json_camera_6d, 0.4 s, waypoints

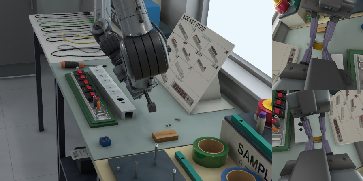R 25 2 1507, 6 20 98, 84 -54 6, 29. L 21 2 1536, 54 82 -21, -84 54 -6, 37. Base. Camera 786, 5 -90 -44
{"right": {"position": [0.025, 0.002, 1.507], "rotation": [-0.543, -0.815, 0.202, 0.838, -0.542, 0.063], "gripper": 0.029}, "left": {"position": [0.021, 0.002, 1.536], "rotation": [-0.061, -0.205, -0.977, -0.839, 0.541, -0.062], "gripper": 0.037}, "base": [0.000, 0.000, 0.000]}

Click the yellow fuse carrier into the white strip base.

{"right": {"position": [0.019, 0.002, 1.503], "rotation": [-0.541, -0.815, 0.208, 0.839, -0.539, 0.068], "gripper": 0.000}, "left": {"position": [0.016, -0.003, 1.539], "rotation": [-0.057, -0.200, -0.978, -0.842, 0.536, -0.061], "gripper": 0.041}, "base": [0.000, 0.000, 0.000]}
